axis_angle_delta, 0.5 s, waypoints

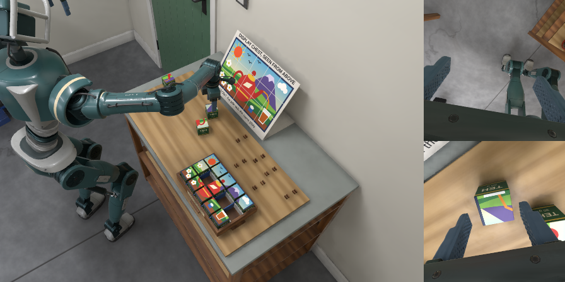R 505 -448 892, 0 0 -100, -63 -78 0, 64. L 414 358 1104, 0 0 -100, 0 -100 0, 110. Base. Camera -322 -1051 2011, 48 35 -81, 59 -81 0

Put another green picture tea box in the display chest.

right position: 0.0 0.0 -2.9; rotation: 0.01 -0.21 -0.98 0.6
base: 0.0 0.0 0.0
